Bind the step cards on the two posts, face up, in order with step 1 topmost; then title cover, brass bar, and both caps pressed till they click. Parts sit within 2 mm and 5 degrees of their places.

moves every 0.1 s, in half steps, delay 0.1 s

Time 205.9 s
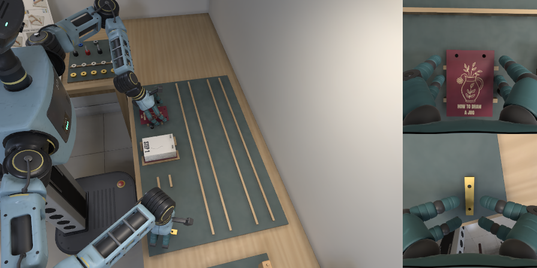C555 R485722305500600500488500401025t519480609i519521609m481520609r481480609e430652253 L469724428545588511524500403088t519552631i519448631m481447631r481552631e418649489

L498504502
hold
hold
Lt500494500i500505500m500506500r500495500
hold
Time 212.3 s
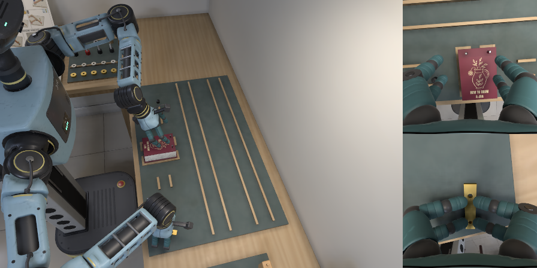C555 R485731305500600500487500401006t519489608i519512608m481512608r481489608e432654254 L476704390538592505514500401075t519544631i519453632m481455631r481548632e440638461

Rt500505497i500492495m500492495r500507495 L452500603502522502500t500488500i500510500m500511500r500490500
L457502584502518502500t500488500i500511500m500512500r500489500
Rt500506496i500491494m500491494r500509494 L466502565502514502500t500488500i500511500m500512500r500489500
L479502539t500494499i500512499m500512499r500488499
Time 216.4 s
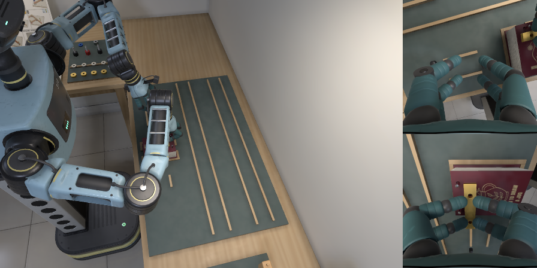C555 R481713387500600500403500477006t519489609i519511608m481511608r481489608e474664310 L464703422537593499497500400025t519521631i519479631m481479631r481521631e413640491

hold
R509498495
R521498494
R528500493
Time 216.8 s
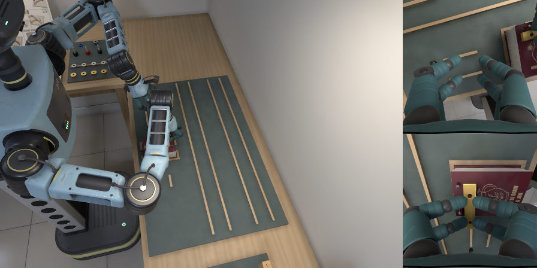C555 R481713386500600500403500477006t519489609i519511608m481511607r481489609e474664310 L464703422537593499497500400025t519521631i519479631m481479631r481521631e413640491

R526502492i500487490m500487490r500514488
R515502495
R507502497
R500506498t500510491i500489492m500488492r500515486
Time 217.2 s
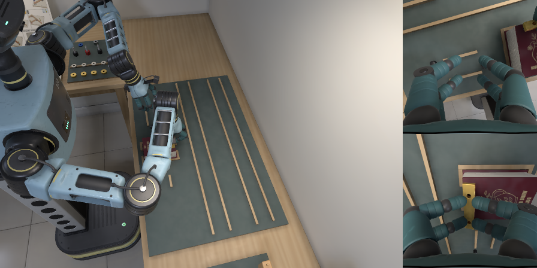C555 R486714385500600500403500477006t519488610i519510606m481510606r481488610e474664310 L464703422537593499497500400025t519521631i519479631m481479631r481521631e413640491

R498510498
R498514498
R498516498
R498518500
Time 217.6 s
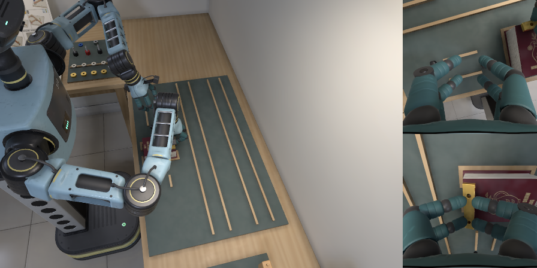C555 R486715385500600500403500477006t519488610i519510606m481510606r481488610e473664310 L464703422537593499497500400025t519521631i519479631m481479631r481521631e413640491

R498518500
Rt500511490i500489493m500489493r500516485
hold
hold
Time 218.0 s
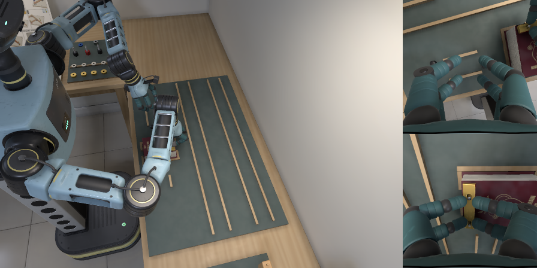C555 R486718385500600500403500477006t519489609i519511607m481511607r481489609e473665310 L464703422537593499497500400025t519521631i519479631m481479631r481521631e413640491

R498500498
Rt500509492i500487490m500486489r500514487
hold
Rt500505497i500493495m500492495r500508494
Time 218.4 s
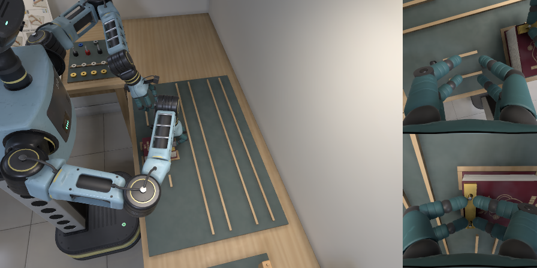C555 R486718385500600500403500477006t519490608i519512609m481512609r481490608e473665310 L464703422537593499497500400025t519521631i519479631m481479631r481521631e413640491

Rt500500501i500501500m500501500r500500501
Rt500498500i500502500m500502500r500498500
Rt500495500i500505500m500505500r500495500
Rt500492500i500508500m500509500r500491500
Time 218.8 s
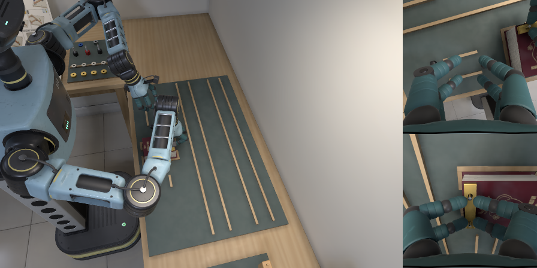C555 R486718385500600500403500477008t519489608i519512609m481512609r481489608e473665310 L464703422537593499497500400025t519521631i519479631m481479631r481521631e413640491

Rt500493500m500507500
Ri500504500m500504500
Rt500498500
hold
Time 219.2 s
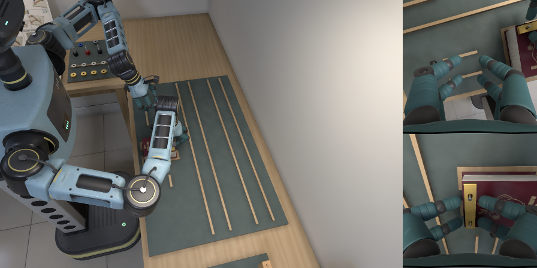C555 R486718385500600500403500477022t519481609i519519609m481519609r481481609e473665310 L464703422537593499497500400025t519521631i519479631m481479631r481521631e413640491

hold
R500478500500498500500t500491504i500509504m500509504r500491504 L500500490
R501454496500494500500t500479516i500523519m500522519r500478519 L501500480
R509426483500482500500t500469522i500534522m500534522r500466522 L505498470e530490479
R519416463500470500500 L506498465e535488474
